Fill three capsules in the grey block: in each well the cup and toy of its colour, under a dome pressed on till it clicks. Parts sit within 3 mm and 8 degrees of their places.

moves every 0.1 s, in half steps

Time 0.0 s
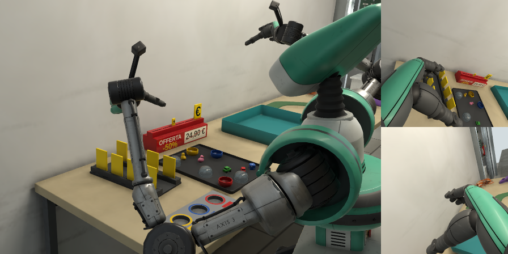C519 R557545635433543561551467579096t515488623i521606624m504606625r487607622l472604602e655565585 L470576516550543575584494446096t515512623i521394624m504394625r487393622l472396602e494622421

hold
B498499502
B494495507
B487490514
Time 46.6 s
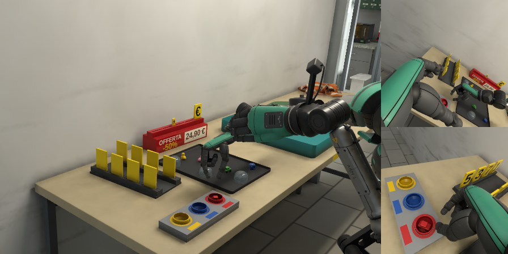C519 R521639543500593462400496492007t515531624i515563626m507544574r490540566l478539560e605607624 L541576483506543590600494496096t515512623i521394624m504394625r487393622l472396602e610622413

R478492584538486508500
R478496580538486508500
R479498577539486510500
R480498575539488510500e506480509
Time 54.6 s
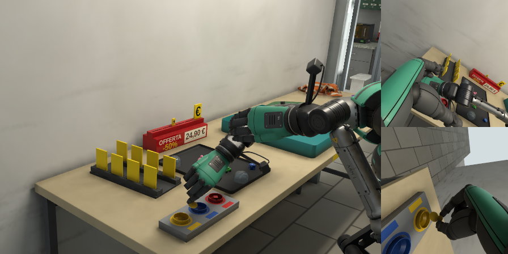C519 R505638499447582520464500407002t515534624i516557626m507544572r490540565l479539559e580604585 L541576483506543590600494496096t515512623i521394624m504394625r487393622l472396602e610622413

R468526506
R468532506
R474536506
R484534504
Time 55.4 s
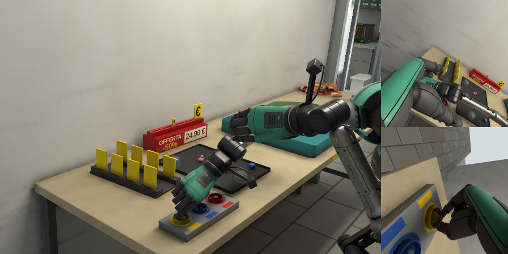C519 R498650500446582520464500407002t515534624i516557626m507544572r490540565l479539559e581609582 L541576483506543590600494496096t515512623i521394624m504394625r487393622l472396602e610622413

hold
R502502499
hold
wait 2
Rt500501500i500499500
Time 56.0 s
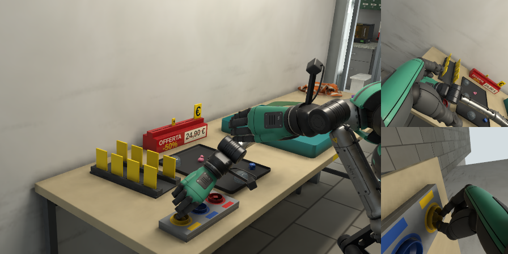C519 R499650500446582520464500407002t515534624i516557626m507544572r490540565l479539559e581609582 L541576483506543590600494496096t515512623i521394624m504394625r487393622l472396602e610622413

Rt500499500i500499500
Ri500501500
R500498500t500498500i500502500
Rt500498500i500503500e498490501
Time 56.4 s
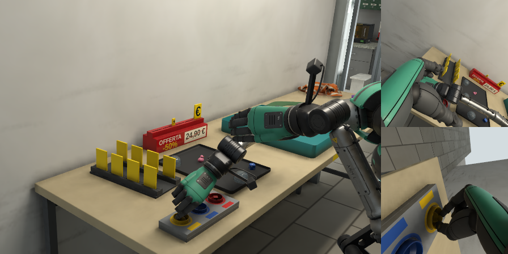C519 R499650500446582520464500407003t515532625i516558626m507544572r490540565l479539559e581609582 L541576483506543590600494496096t515512623i521394624m504394625r487393622l472396602e610622413

Ri499503500
Rt500501500m500500501r500500501
Rt500501500m500500502l500500501
Ri500501500
hold
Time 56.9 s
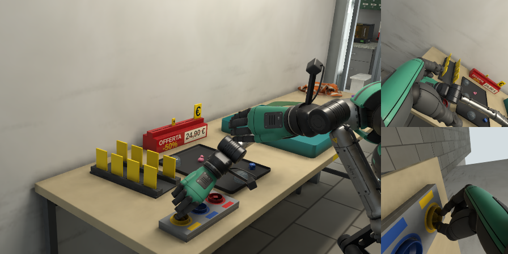C519 R498650500446582520464500407005t515532625i515561626m507544574r490540566l479539560e580608582 L541576483506543590600494496096t515512623i521394624m504394625r487393622l472396602e610622413

hold
hold
R501490502
R500476500
R506458510497502497500
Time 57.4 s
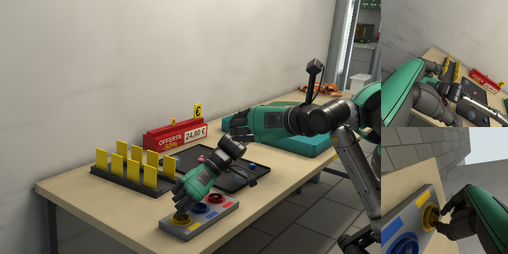C519 R498647500446582520464499407005t515532625i515561626m507544574r490540566l479539560e580608582 L541576483506543590600494496096t515512623i521394624m504394625r487393622l472396602e610622413

R516446528493506492500
R528448558487512488500
R539460581483516485500
R549480599480520482500
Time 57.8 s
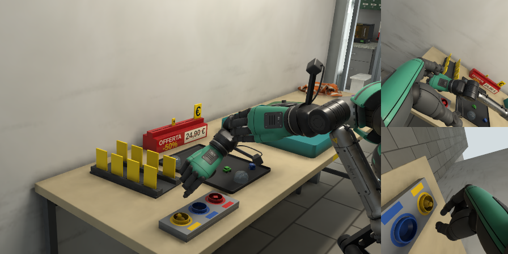C519 R505638512455588516456494410005t515532625i515561626m507544574r490540566l479539560e583605593 L541576483506543590600494495096t515512623i521394624m504394625r487393622l472396602e610622413

R553492604478522479500
R553498606478522477500
R553498604476522477500e563494593
R552500602476522477500
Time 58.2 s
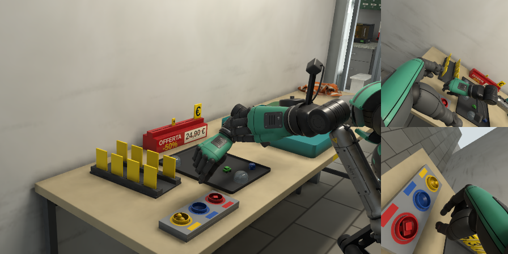C519 R516638532470595507442487419005t515532625i515561626m507544574r490540566l479539560e594606613 L541576483506543590600494495096t515512623i521394624m504394625r487393622l472396602e610622413

R551498600476524477500
R551502600476524477500
R549500599476524477500
R549500599475522476500
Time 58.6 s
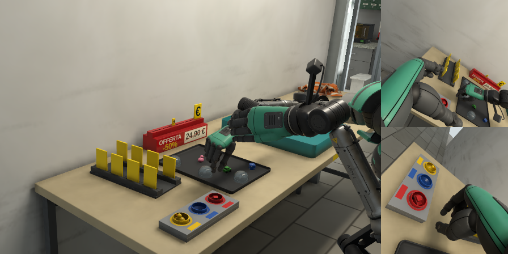C519 R526638552484599494428485432005t515532625i515561626m507544574r490540566l479539560e609603628 L541576483506543590600494495096t515512623i521394624m504394625r487393622l472396602e610622413

R549500599475522476500
R549500601476522477500
R549500601476522477500
R549500601476524477500
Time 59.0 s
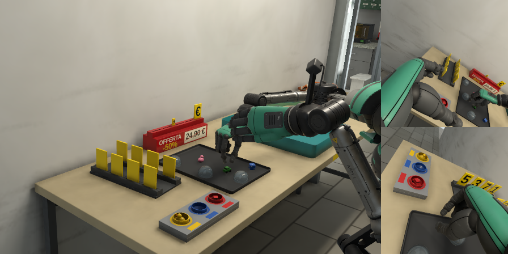C519 R537638571498598479416486447005t515532625i515561626m507544574r490540566l479539560e627596638 L541576483506543590600494495096t515512623i521394624m504394625r487393622l472396602e610622413

R552500602476524477500
R552500602476522477500
R553502604477520479500
R554504603477520479500e568462503
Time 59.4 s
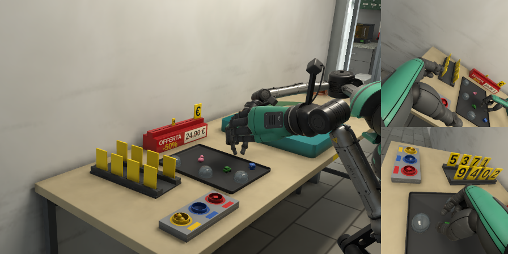C519 R547638591507593463408492463005t515532625i515561626m507544574r490540566l479539560e644585641 L541576483506543590600494495096t515512623i521394624m504394625r487393622l472396602e610622413

R554506603477520481500
R551510596480518482500
R545514585485514484500
R535514566489510489500
